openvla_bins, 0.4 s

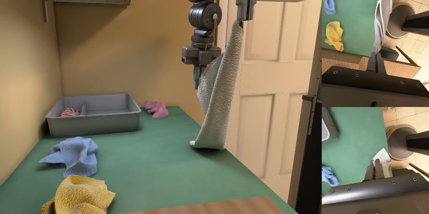R 120 -70 751, -3 92 39, 98 -4 18, 4. L 167 -185 462, 0 97 24, 98 -4 17, 3. Base. Camera 301, 0 -97 -24

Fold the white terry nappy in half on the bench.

129 133 127 130 128 127 9 128 128 128 128 128 128 0 128 128 128
